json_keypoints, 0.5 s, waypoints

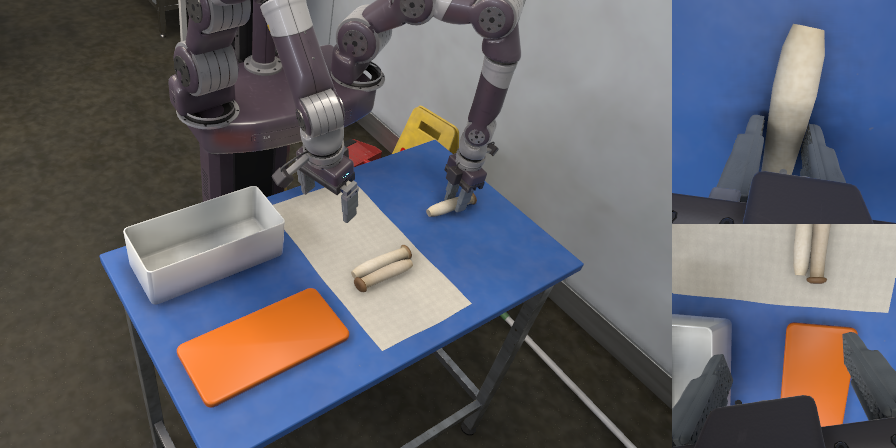R 394 -91 264, -8 23 -97, 96 30 -1, 94. L 317 363 24, -1 -1 -100, -100 4 1, 34. Base. Camera 1087 -595 1016, -58 44 -69, 52 85 11
{"right": {"points": [403.7, -117.8, 380.0, 339.5, -107.4, 264.1, 448.4, -73.8, 262.9]}, "left": {"points": [317.5, 364.1, 143.9, 289.6, 364.4, 24.2, 343.5, 362.4, 23.7]}, "base": [0.0, 0.0, 0.000]}

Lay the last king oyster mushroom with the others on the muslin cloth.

{"right": {"points": [403.7, -118.2, 380.0, 339.5, -107.8, 264.2, 448.4, -74.1, 262.9]}, "left": {"points": [316.8, 363.9, 144.3, 292.7, 364.1, 24.3, 340.6, 362.5, 24.3]}, "base": [0.6, 0.5, -0.001]}
